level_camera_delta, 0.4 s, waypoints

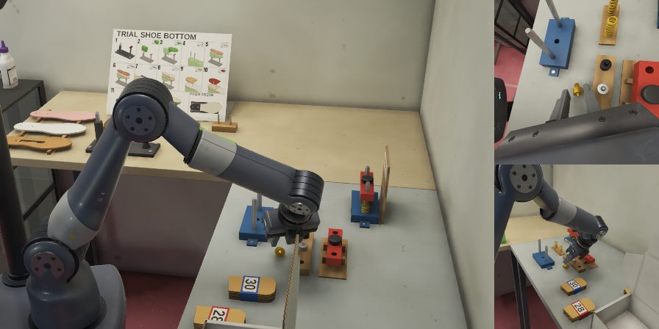R 77 770 1127, -14 84 52, 97 0 25, 28. Base. Camera 821, 0 46 89, 100 0 0

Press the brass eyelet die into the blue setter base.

R500504500500501500500 B500500500
